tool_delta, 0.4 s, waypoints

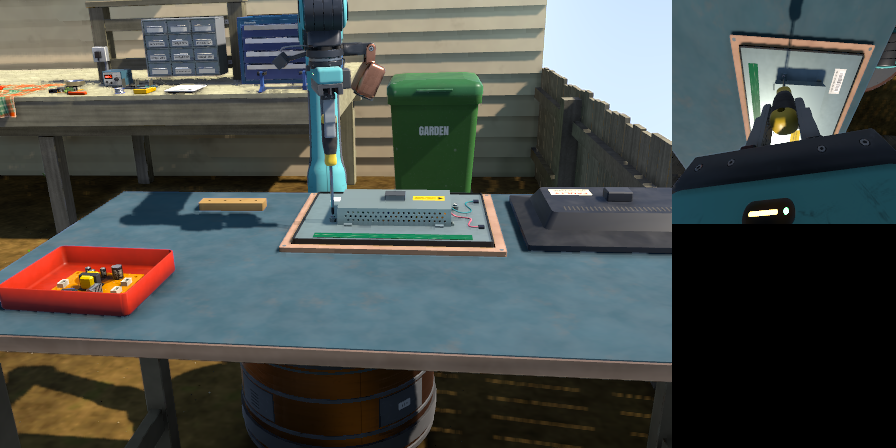R -23 241 1228, 1 100 0, -15 0 99, 31. Base. Camera 1296, -1 33 94, 100 4 0

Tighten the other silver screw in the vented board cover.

R500501507499500523469 B500500500
